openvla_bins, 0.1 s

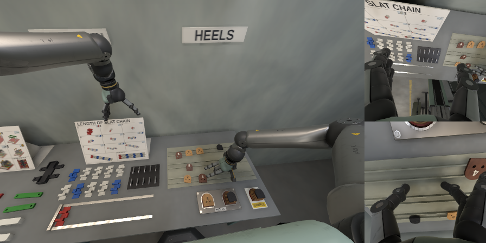R 248 303 742, -2 68 73, -99 7 -9, 62, tips 0 -41 145, 23 101 131, 0 39 146, -23 103 129. L -301 -38 609, 0 72 69, 99 -10 10, 126, tips 0 76 145, 23 -74 147, 0 -74 147, -23 -74 147. Base. Camera 1593, 0 -72 -69

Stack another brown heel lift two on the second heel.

140 118 138 130 128 128 125 128 128 128 128 129 127 128 128 128 128 128 128 128 128 128 128 128 128 255 128 128 128 128 128 128 128 128 128 128 128 128 128 128 128
